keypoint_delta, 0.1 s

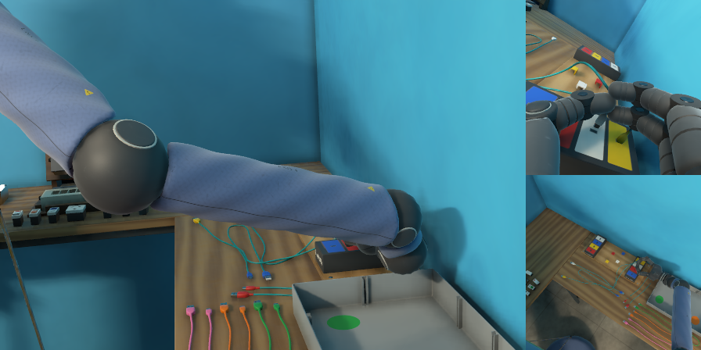R 186 434 1350, -6 8 99, 88 -47 9, 0, tips 0 -9 159, 15 4 160, -15 4 160. Base. Camera 537, -2 24 97, 100 6 0

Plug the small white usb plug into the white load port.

R499502497t500508495i500494496m500493496 B500500500
